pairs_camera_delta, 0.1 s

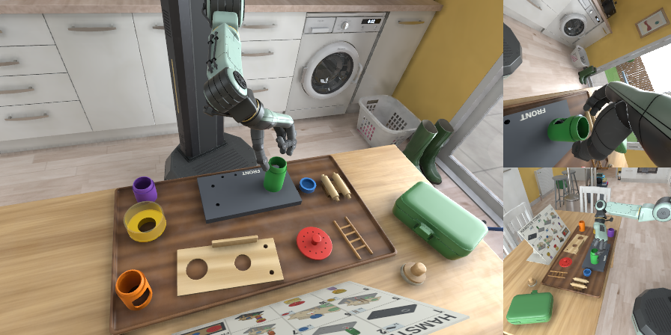R 67 -30 750, 22 84 50, 67 -50 55, 69, tips 19 12 148, 31 100 150, 8 100 150, -13 49 79. Base. Camera 659, 9 -68 -73

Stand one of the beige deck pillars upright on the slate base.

position x=-1 y=-6 z=-5 rotation rx=+0.2 ry=+0.0 rz=+0.0 grip=+1 thumb thumb_x=+0 thumb_y=+0 thumb_z=+0 middle middle_x=+0 middle_y=+0 middle_z=+0 ring ring_x=+0 ring_y=+0 ring_z=+0
